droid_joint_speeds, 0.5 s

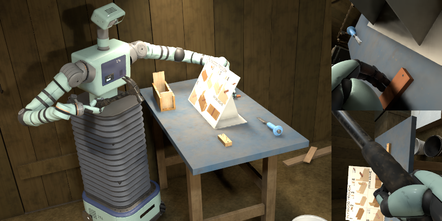R joints -19 54 33 129 -64 70 -126, 321 -278 276, -3 95 32, 72 24 -65, 0, tips 33 56 80, 18 29 62, -2 29 60. L joints 27 70 -20 58 124 -61 -59, 516 570 12, 16 16 -98, -76 65 -2, 46, tips 11 -12 104, 17 -71 105, 4 -71 105. Torso joints 225. Base. Camera 1636 -1370 973, -59 69 -42, 78 62 -8

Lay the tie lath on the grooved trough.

[0.00, 0.00, 0.00, 0.00, 0.00, 0.00, 0.00, 1.00, 0.000, 0.000, 0.000, 0.000, 0.000, 0.000, 0.000, 0.000, 0.000, 0.10, -0.01, -0.01, -0.27, 0.20, -0.35, 0.03, 0.42, 0.000, 0.018, 0.001, 0.002, 0.000, 0.000, 0.000, 0.002, 0.000, 0.000, 0.000, 0.000, 0.000]
